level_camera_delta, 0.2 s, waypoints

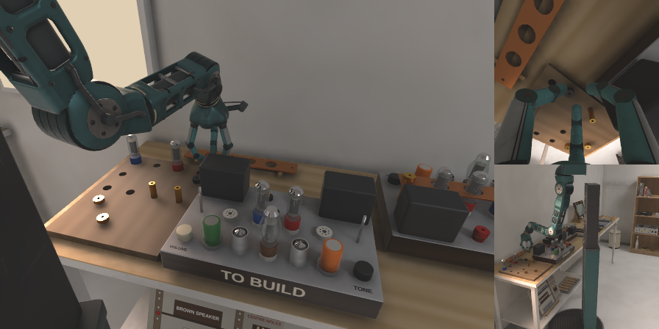R -84 387 679, 1 100 0, -7 0 -100, 36, tips 0 -26 152, 23 13 153, -23 13 152. Base. Camera 497, 1 52 85, 100 -2 0

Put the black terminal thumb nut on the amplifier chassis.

R469518500500499501499t500500500i500500500m500500500 B500500500
